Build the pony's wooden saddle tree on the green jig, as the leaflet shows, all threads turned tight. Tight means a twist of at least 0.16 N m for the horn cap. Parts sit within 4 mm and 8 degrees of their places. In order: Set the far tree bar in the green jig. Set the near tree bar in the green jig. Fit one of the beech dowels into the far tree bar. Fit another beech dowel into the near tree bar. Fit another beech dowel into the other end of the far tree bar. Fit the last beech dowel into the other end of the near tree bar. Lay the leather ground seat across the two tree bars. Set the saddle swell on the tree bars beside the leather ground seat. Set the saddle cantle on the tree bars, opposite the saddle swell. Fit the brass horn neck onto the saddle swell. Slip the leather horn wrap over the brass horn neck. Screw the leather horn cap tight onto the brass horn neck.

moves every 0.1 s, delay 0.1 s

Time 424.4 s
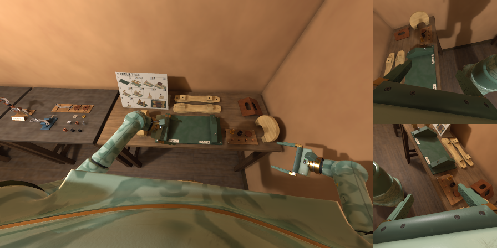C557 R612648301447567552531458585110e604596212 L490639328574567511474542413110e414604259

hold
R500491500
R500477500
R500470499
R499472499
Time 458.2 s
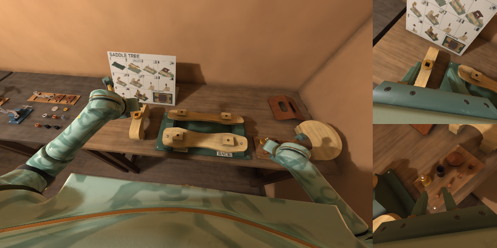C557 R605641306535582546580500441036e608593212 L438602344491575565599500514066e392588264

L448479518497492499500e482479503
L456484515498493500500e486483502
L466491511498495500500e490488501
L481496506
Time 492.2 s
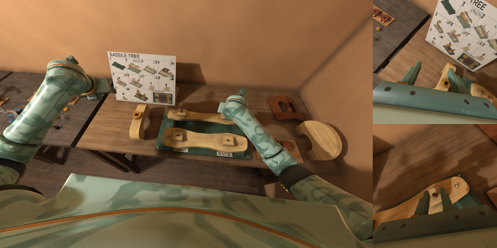C557 R559628353523581554592499462026e584597263 L412594353484579560597500526066e382578266

R547487473499512500500
R556494467499514500500
R560500465500515500500
R560503464500516500500
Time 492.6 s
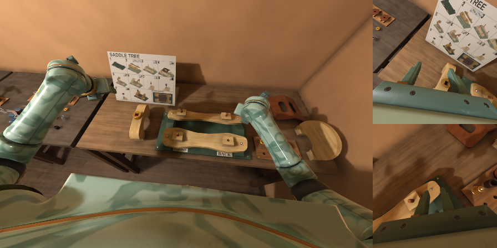C557 R579623341532581549584499446026e590599254 L412594353484579560597500526066e382578266

R560506464499516500500
R560509464499516500510e522496465
R560511465499516500500
R559512465500516500500
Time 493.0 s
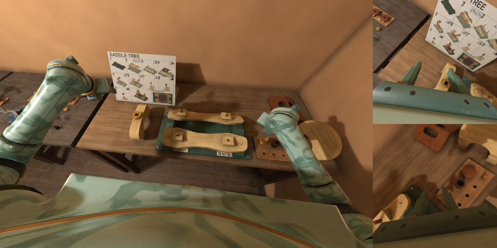C557 R603626326541582540570500429036e601598239 L412594353484579560597500526066e382578266

R558514464500516499500
R557515465499515499500
R556518466499515500500e514488473
R553521467500515500500
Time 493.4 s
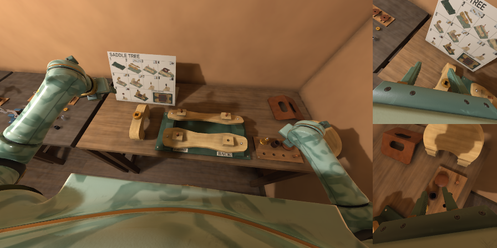C557 R627631312549582530553499415036e610593225 L412594353484579560597500526066e382578266

R542522473500512500500
R529521481499508500500
R514517491
R504511497
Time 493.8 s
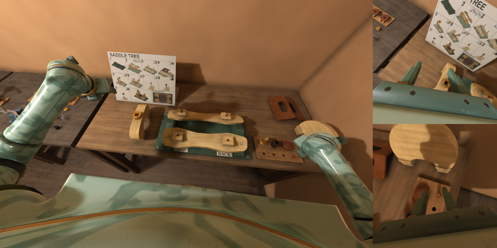C557 R643641302553582522540499408036e614589218 L412594353484579560597500526066e382578266

R500506500
hold
R500501500
hold
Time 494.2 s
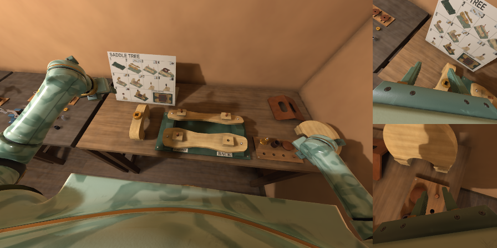C557 R644643302553582522540499408036e614589218 L412594353484579560597500526066e382578266

hold
hold
R499508499501500500500
R499515499
R499518499
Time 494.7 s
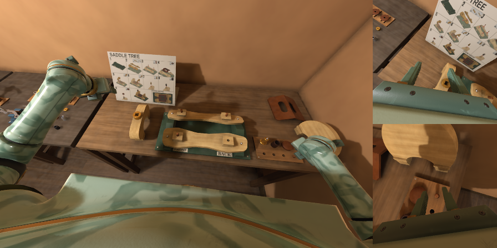C557 R643645301553582522540499408036e613589218 L412594353484579560597500526066e382578266

R500517500
R500514500
R500510499
R500506499
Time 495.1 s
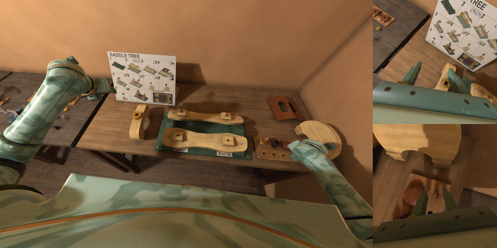C557 R643652301553582522540499408036e612591218 L412594353484579560597500526066e382578266

hold
R500501500
R500500500501501500464
hold
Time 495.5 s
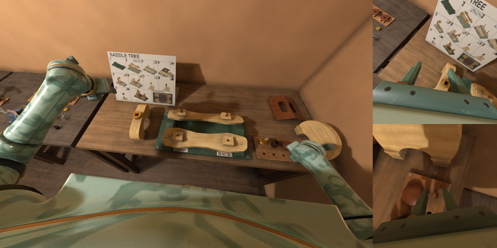C557 R643653301553582522540499408036e612591219 L412594353484579560597500526066e382578266

R500499500500500500500
hold
hold
hold
R500490500
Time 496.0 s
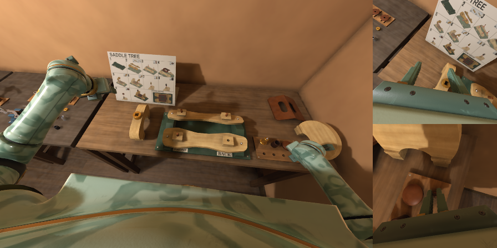C557 R643653301553582523539500408011e612591219 L412594353484579560597500526066e382578266

R498479500
R490469501500498500500
R479464503500495500500e501499494
R463462506500490500500e497503496
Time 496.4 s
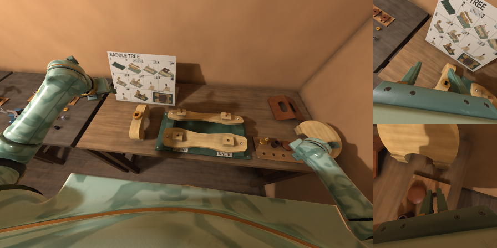C557 R642646302553582523540500409011e613590217 L412594353484579560597500526066e382578266

R449465508500487500500e493506500
R441469509499485500500e490509505
R439473510500485500500e486512510
R437477511500484500500e483515513
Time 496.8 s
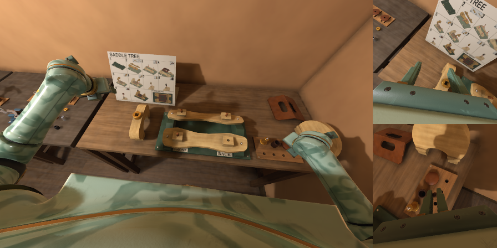C557 R623631305548582532555500417011e611592217 L412594353484579560597500526066e382578266

R436480511500484500500e479516517
R434482511500483500500e476517520
R433484511500483500500e473518521
R433487511500483501500e470517523
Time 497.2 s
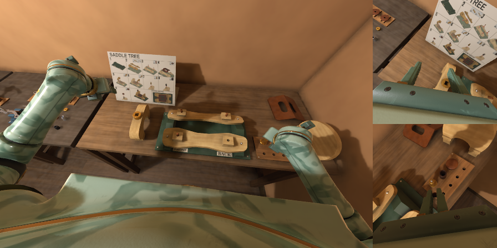C557 R597622309540581542573499431011e602598223 L412594353484579560597500526066e382578266

R433491510500483501500e469515523
R433496510500483501500e470511522
R436502510500484500500
R450512507500487500500
